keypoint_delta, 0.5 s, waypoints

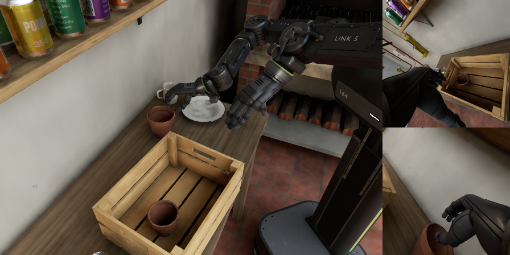R -63 642 850, -45 89 0, -89 -45 0, 30, tips 13 18 104, 18 60 106, 3 60 105, -11 61 102, -23 63 91. L 134 438 537, 0 100 0, 93 0 37, 81, tips 13 10 103, 18 -89 104, 3 -90 105, -11 -90 102, -24 -88 86. Camera 821, 0 66 75, 100 0 0

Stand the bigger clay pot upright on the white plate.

R500529534502502503494497509t500500500i500500500m500500500r500500500l499500500 L500500500
